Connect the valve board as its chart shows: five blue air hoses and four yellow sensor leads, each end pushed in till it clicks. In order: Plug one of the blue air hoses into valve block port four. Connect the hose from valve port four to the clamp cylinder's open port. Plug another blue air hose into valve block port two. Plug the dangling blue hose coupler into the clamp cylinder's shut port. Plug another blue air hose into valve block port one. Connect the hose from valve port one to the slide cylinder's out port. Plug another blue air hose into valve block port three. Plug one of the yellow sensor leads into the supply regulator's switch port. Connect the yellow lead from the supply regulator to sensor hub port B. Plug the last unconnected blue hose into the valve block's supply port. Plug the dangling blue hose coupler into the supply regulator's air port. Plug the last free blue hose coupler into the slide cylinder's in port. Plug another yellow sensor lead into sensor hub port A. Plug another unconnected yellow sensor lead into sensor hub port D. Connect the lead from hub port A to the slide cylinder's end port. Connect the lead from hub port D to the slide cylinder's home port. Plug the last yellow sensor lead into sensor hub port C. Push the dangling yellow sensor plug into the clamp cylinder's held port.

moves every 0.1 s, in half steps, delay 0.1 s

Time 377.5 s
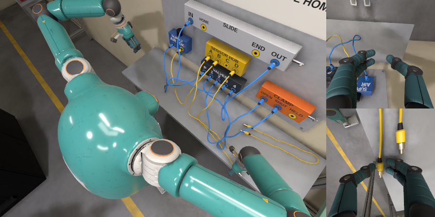C560 R561724290504600499589497546019t500482645i512518646m488517646e553614238 L442655434509599508431500573025t500522645i512480646m488479646e362597430

Rt500504500i500496500m500496500
Rt500504500m500496500
Rt500499500i500496500m500500501
Rt500501500i500501501m500499500
Rt500507497i500497499m500495498
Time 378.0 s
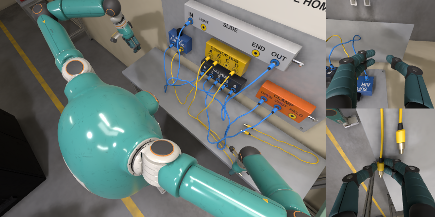C560 R561724290504600499589497546013t500484646i512515646m488515647e553614238 L442655434509599508432500573025t500522645i512480646m488479646e362597430

Rt500514494i500492497m500490496
Rt500518492i500488495m500487494
R501498499t500516493m500487495
R503494500500496500500
R510492501500488500500t500509496i500492497m500491497
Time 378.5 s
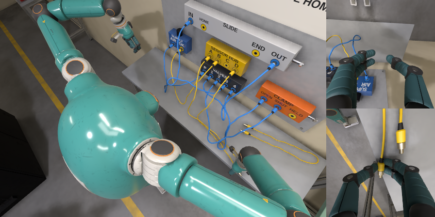C560 R561724289504600499589497546009t500487645i512514646m488514646e553613238 L442655434509599508432500573025t500522645i512480646m488479646e362597430

R516494504500480500500
R519498503500474500500
R520500502500472500500t500510496
R517504502500478500500
R509506502500488500500
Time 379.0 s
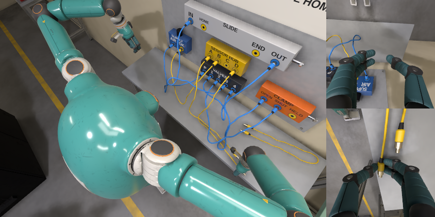C560 R565723290504600499578497562010t500487645i512514646m488514646e553613238 L442655434509599508432500573025t500522645i512480646m488479646e362597430

R504506501500494500500
Rt500508497i500494498m500493497
Rt500503499i500498499m500498499
Rt500499500i500501500m500501500
Rt500498500i500502500m500502500
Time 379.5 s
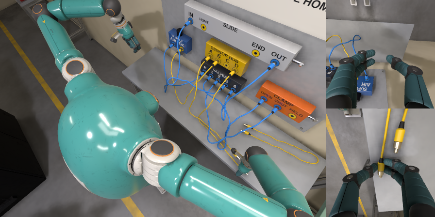C560 R566724290504600500575497567011t500486645i512515646m488514646e554614238 L442655434509599508432500573025t500522645i512480646m488479646e362597430

Rt500496500i500503500m500503500
Rt500496500i500504500m500504500
Rt500496500
Rt500497500i500501500
hold
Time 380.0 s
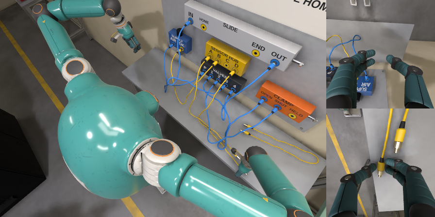C560 R566724290504600500575497567020t500482645i512520646m488519647e554614238 L442655434509599508432500573025t500522645i512480646m488479646e362597430

hold
R500498500
R500482500
R500468503m500501500
R496464513500502500500t500499500i500501500
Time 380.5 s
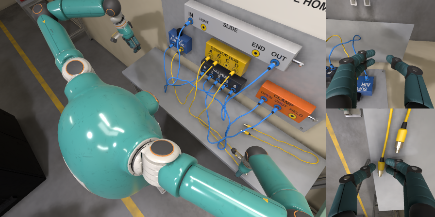C560 R566723290504600500575497567022t500480645i512519646m488519647e553613238 L442655434509599508432500573025t500522645i512480646m488479646e362597430

R494470524e503486511
R493482537500504500500t500499501e511498521
R491492546500508500500t500499501e517508529
R489498547500510500500
R491498546500508500500
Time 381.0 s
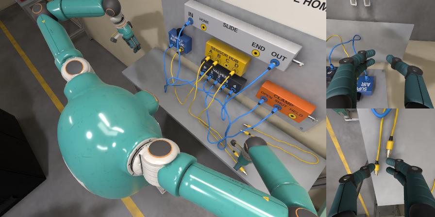C560 R565716299504600499578497563024t500479646i512520646m488520647e556612242 L442655434509599508431500573025t500522645i512480646m488479646e362597430

R492496541500506500500
R493498531500504500500
R495500520
R499500507500502500500
R500500503
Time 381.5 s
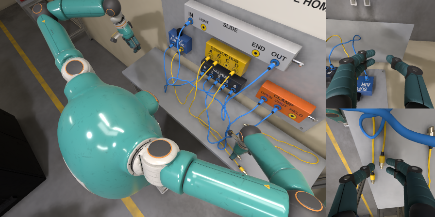C560 R563716307504600499580497560024t500479646i512520646m488520647e558614247 L442655434509599508432500573025t500522645i512480646m488479646e362597430

hold
hold
hold
R501514501500508500500
R504528504500514500500
R503534503500512500500
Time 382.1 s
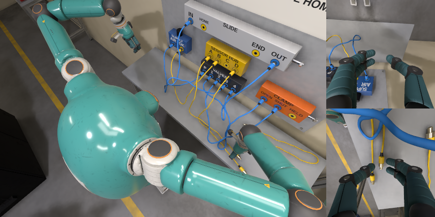C560 R563718308504600499583497556024t500479646i512520646m488520647e559615249 L442655434509599508432500573025t500522645i512480646m488479646e362597430

R501530501500506500500
R500528500
R500524500
R500514500
hold
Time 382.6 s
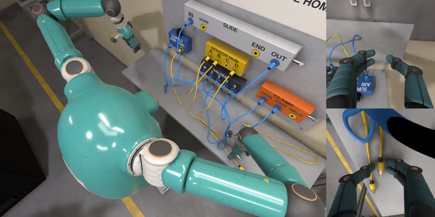C560 R564724308504600498585497553023t500479645i512520646m488520647e560618251 L442655434509599508432500573025t500522645i512480646m488479646e362597430

Rt500499501
Rt500498501
hold
R503504500
R501496499t500498502
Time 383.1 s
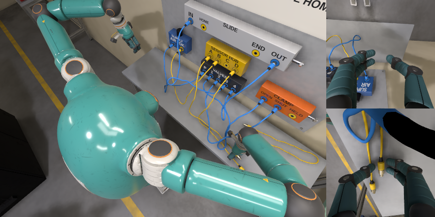C560 R564724308503600498585498553023t500479645i512520646m488520647e560618251 L442655434509599508432500573025t500522645i512480646m488479646e362597430

R501500499t500498502
R501504499t500498501
R500510500
R500514500
Rt500504500i500497500m500496500
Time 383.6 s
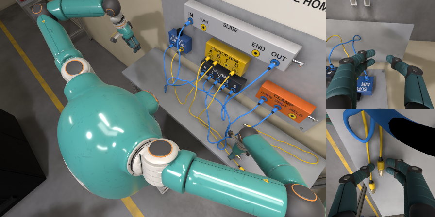C560 R564723308504600498585497553024t500478645i512520646m488520647e560619251 L442655434509599508432500573025t500522645i512480646m488479646e362597430

Ri500496500m500495500
Rt500504500m500495500
Rt500499500i500496500m500495500
Ri500496500m500495500
Ri500496501m500495500
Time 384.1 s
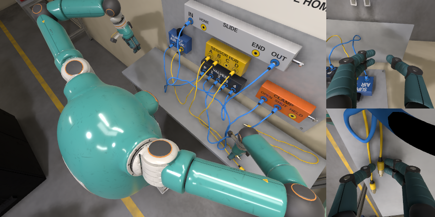C560 R563724308503600498585498553018t500480645i512516646m488514647e560619251 L442655434509599508432500573025t500522645i512480646m488479646e362597430

Rt500498501i500496500m500494500
Rt500498501i500495500m500494500
Ri500494500m500494500
Rm500497500
Rt500498501i500495500m500500499
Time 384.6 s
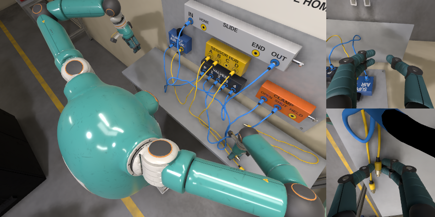C560 R564724308504600498585498553013t500478645i512509647m488508647e560619251 L442655434509599508432500573025t500522645i512480646m488479646e362597430

Ri500499500m500498499
Rt500506499i500494497m500493497
Rt500513496i500489495m500487495
Rt500518494i500485493m500484493
R501506499
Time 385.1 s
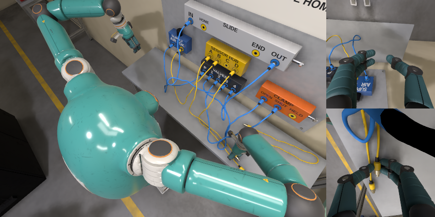C560 R564724308503600498585498553010t500478644i512506646m488505646e560619251 L442655434509599508432500573025t500522645i512480646m488479646e362597430

R501502499
R503494500
R501486501
R500476500t500515494i500489494m500488494
R500470500t500512496i500491496m500490496
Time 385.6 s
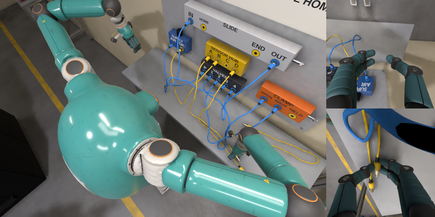C560 R564722308504600499585497553008t500479645i512505646m488504646e560618250 L442655434509599508432500573025t500522645i512480646m488479646e362597430

R500470500
R500476500
R500486500m500490495
hold
hold
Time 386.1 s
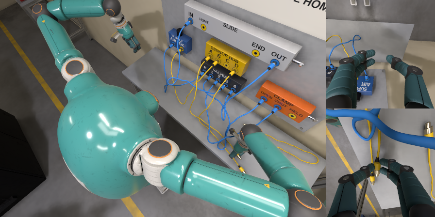C560 R564716308504600499585497553009t500479645i512506646m488504647e558614248 L442655434509599508432500573025t500522645i512480646m488479646e362597430

hold
R508516500e505502513
R517532502
R517536502
R510532501
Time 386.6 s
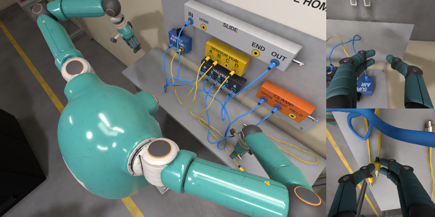C560 R566719308504600499585497553009t500479645i512506646m488504646e559615250 L442655434509599508432500573025t500522645i512480646m488479646e362597430

R506522500
R501510501t500510497i500493497m500493497
Rt500503499i500498499m500497499
Rt500499500i500501500m500501500
Rt500498500i500502500m500502500
Rt500497500i500503500m500503500
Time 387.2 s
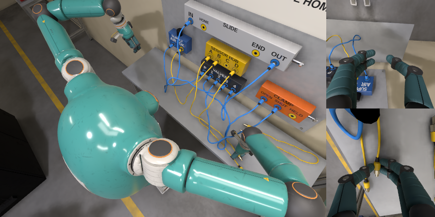C560 R567723308504600499585497553011t500477645i512507646m488505647e560618252 L442655434509599508432500573025t500522645i512480646m488479646e362597430

Rt500496500i500504500m500504500
Rt500494500i500513500m500515499
Rt500496500m500514500
Rt500500501m500511500
Rt500504500
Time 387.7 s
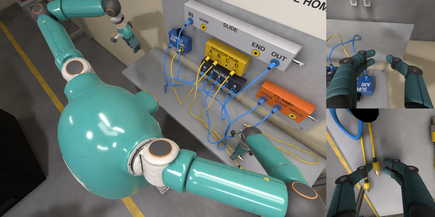C560 R567724308504600499585497553029t500472645i512518646m488518646e560618252 L442655434509599508432500573025t500522645i512480646m488479646e362597430

Rt500506500m500501500
Rt500505500
hold
Rt500502500
R499500499500502500500
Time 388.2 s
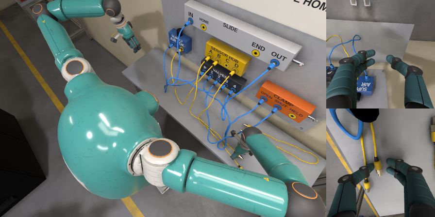C560 R567724308504600499585497553026t500478645i512521646m488521647e560618252 L442655434509599508432500573025t500522645i512480646m488479646e362597430

R495500493500510500500
R491500489500516500500
R492504490
R497506497500504500500
R500506500
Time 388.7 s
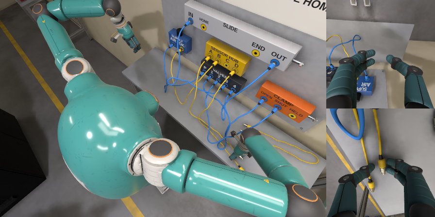C560 R566724307504600499589497546025t500479645i512521646m488521647e560618250 L442655434509599508432500573025t500522645i512480646m488479646e362597430

hold
hold
R502500507500486500500
R502496510500476500500t500499501
R502496507501482499500
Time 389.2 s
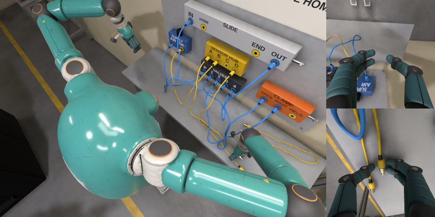C560 R566724307504600498586498551025t500479645i512521646m488521647e560618251 L442655434509599508432500573025t500522645i512480646m488479646e362597430

R500500503
R500506500
R500508500
hold
hold
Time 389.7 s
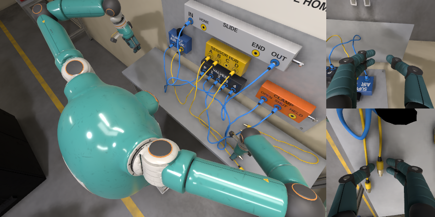C560 R566724308504600499583497556025t500479645i512521646m488521647e560618251 L442655434509599508432500573025t500522645i512480646m488479646e362597430

Rt500505500i500496500m500495500
hold
R501506501i500496500m500495500
Rt500505500i500495500m500495500
Rt500505500m500495500
Ri500495500m500495500
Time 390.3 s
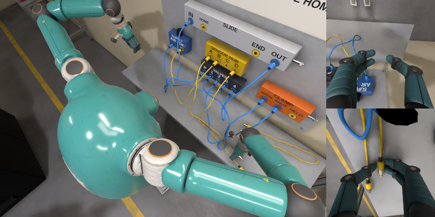C560 R565724308504600499583497556015t500483645i512515646m488515647e560618251 L442655434509599508432500573025t500522645i512480646m488479646e362597430

Rt500499500i500495500m500499500
Rt500504499i500497499m500497499
Rt500512495i500493497m500491496
Rt500519492i500489495m500487494
Rt500520491i500488494m500486494
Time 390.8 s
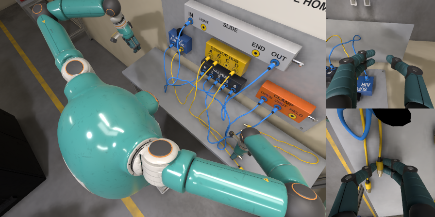C560 R566724308504600499583497556011t500484645i512513646m488512646e560618251 L442655434509599508432500573025t500522645i512480646m488479646e362597430

R503502500i500487494
R503498500t500518492
R503490500
R500478500
R500472500
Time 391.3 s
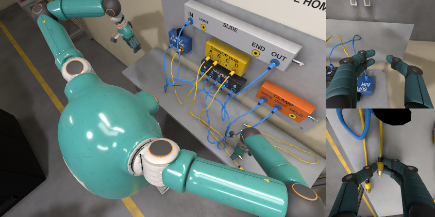C560 R566723308504600499583497556010t500485645i512513646m488512646e560617250 L442655434509599508432500573025t500522645i512480646m488479646e362597430

R500470500
R500472500
R500480500
hold
hold
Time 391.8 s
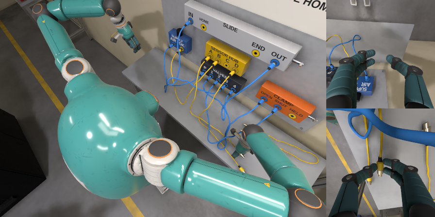C560 R566716308505600499583497556010t500485645i512513646m488512646e559614248 L442655434509599508432500573025t500522645i512480646m488479646e362597430

hold
R491482498499492501500t500521490i500485493m500484493
R481460494499484501500i500484493m500483493
R474442493500476500500
R470434491499468499500
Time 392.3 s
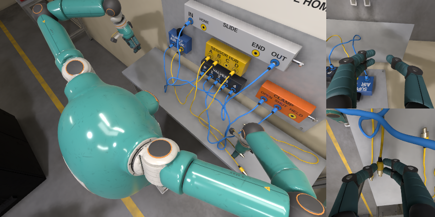C560 R562709307504600499577497564009t500486645i512513646m488512646e556610244 L442655434509599508432500573025t500522645i512480646m488479646e362597430

R469432493499464499500
R469434493499464501500
R470434491499464501500
R470432491497462500500
R469432493497462500500
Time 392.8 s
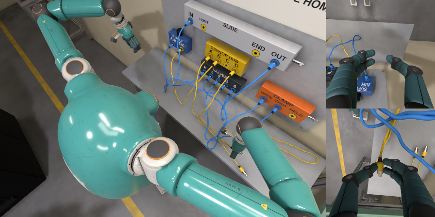C560 R555692305505600500553497585009t500485645i512513646m488512646e551604238 L442655434509599508432500573025t500522645i512480646m488479646e362597430

R469434496499464501500
R469436499499464501500
R468438503499466501500
R473450505499472499500
R480464507499480499500
